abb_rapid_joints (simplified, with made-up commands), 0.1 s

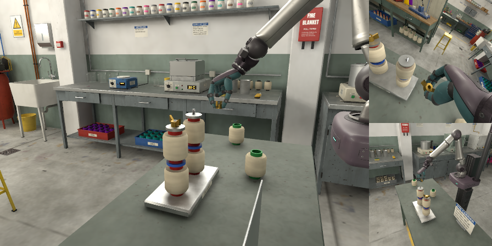R joints 27 19 10 114 54 25 -63, 521 -53 259, -1 22 -98, 100 5 0, 15, tips 15 32 124, 23 63 126, 6 61 125, -10 43 56, -22 42 51. Torso joints 810. Base. Camera 252 849 456, 40 -88 -28, -91 -41 -1
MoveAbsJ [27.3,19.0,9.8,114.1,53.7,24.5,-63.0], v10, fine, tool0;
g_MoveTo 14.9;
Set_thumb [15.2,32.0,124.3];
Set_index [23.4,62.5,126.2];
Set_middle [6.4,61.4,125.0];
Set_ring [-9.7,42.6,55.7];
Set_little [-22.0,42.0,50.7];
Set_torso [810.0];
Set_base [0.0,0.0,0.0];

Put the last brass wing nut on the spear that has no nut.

MoveAbsJ [10.6,16.5,2.7,112.5,43.1,18.3,-34.6], v800, fine, tool0;
g_MoveTo 0.5;
Set_thumb [17.7,52.8,117.1];
Set_index [21.5,49.5,121.7];
Set_middle [6.0,53.0,121.6];
Set_ring [-9.9,42.4,55.7];
Set_little [-21.5,41.5,51.1];
